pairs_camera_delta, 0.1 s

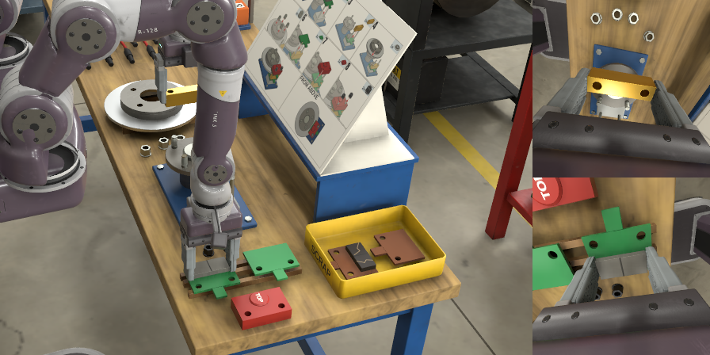R -97 154 1542, -6 80 59, -93 17 -32, 66. L -157 -167 1725, -6 80 60, 93 -18 33, 84. Base. Camera 1070, 6 -81 -59

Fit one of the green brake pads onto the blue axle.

R: position x=+0 y=-5 z=-4 rotation rx=+0.0 ry=+0.1 rz=-0.1 grip=-10 | L: position x=+0 y=+0 z=+0 grip=-10 | base forward=+0 left=+0 turn_left=+0.0
